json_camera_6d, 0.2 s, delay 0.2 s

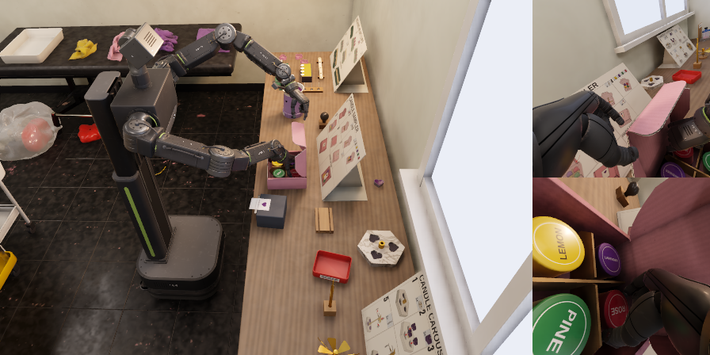R 132 -20 1816, 26 84 48, 75 -49 45, 31, tips 13 9 105, 13 69 106, 5 37 55, -8 33 50, -18 34 45. L 143 -261 1761, -2 94 34, -83 -20 51, 23, tips 12 -15 104, 12 -64 106, 5 -37 63, -8 -33 55, -18 -33 50. Base. Camera 1316, -4 -71 -70
{"right": {"position": [0.132, -0.020, 1.816], "rotation": [-0.612, -0.239, 0.754, 0.746, -0.491, 0.450], "gripper": 0.031, "thumb": [0.013, 0.009, 0.105], "index": [0.013, 0.069, 0.106], "middle": [0.005, 0.037, 0.055], "ring": [-0.008, 0.033, 0.050], "little": [-0.018, 0.034, 0.045]}, "left": {"position": [0.143, -0.261, 1.761], "rotation": [-0.551, 0.277, -0.787, -0.834, -0.204, 0.513], "gripper": 0.023, "thumb": [0.012, -0.015, 0.104], "index": [0.012, -0.064, 0.106], "middle": [0.005, -0.037, 0.063], "ring": [-0.008, -0.033, 0.055], "little": [-0.018, -0.033, 0.050]}, "base": [0.000, 0.000, 0.000]}

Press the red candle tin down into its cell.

{"right": {"position": [0.129, -0.021, 1.817], "rotation": [-0.612, -0.239, 0.753, 0.746, -0.492, 0.450], "gripper": 0.017, "thumb": [0.013, 0.022, 0.104], "index": [0.014, 0.057, 0.104], "middle": [0.005, 0.038, 0.053], "ring": [-0.008, 0.034, 0.048], "little": [-0.018, 0.034, 0.044]}, "left": {"position": [0.144, -0.261, 1.761], "rotation": [-0.551, 0.277, -0.787, -0.834, -0.204, 0.513], "gripper": 0.023, "thumb": [0.012, -0.015, 0.104], "index": [0.012, -0.064, 0.106], "middle": [0.005, -0.037, 0.063], "ring": [-0.008, -0.033, 0.055], "little": [-0.018, -0.033, 0.050]}, "base": [0.000, 0.000, 0.000]}
